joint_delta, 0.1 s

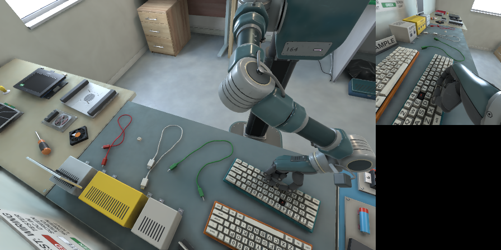R joints 89 3 -118 88 -102 106 26, 511 -24 29, 44 -17 -88, -35 -94 0, 2, tips 18 33 107, 18 57 109, 7 43 71, -10 41 63, -21 39 57. Torso joints 657. Base. Camera 727 -189 629, -55 -23 -80, -24 96 -12

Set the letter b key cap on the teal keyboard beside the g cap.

R498503501502499495499499t500500499m500500500r500500500l500500500 B500500500
